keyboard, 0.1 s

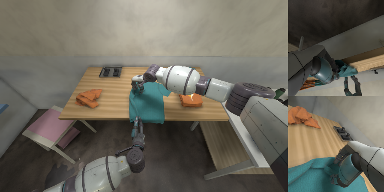R -48 620 623, -3 100 3, -68 -4 73, 40, tips 21 27 153, 30 88 154, 6 88 154. L -46 651 376, -8 -30 95, -25 -92 -31, 0, tips 18 -49 154, 31 -59 154, 6 -63 156. Base. Head 0 48. Camera 671, 0 74 67, 100 0 0

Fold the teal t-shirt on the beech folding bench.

R> f7 e1
